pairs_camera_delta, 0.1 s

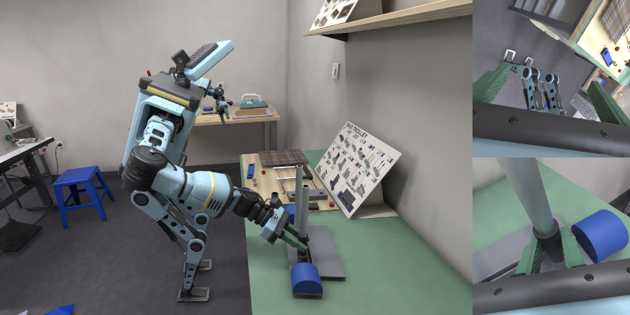R 197 251 715, 82 54 -18, -44 39 -81, 27. L -72 -255 1691, 27 95 -17, 27 -25 -93, 110. Base. Camera 1403, -7 -91 -40

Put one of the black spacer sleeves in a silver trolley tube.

R: position x=+0 y=+9 z=+5 rotation rx=+0.0 ry=+0.0 rz=-0.1 grip=-26 | L: position x=+0 y=+0 z=+0 | base forward=+0 left=+0 turn_left=+0.0
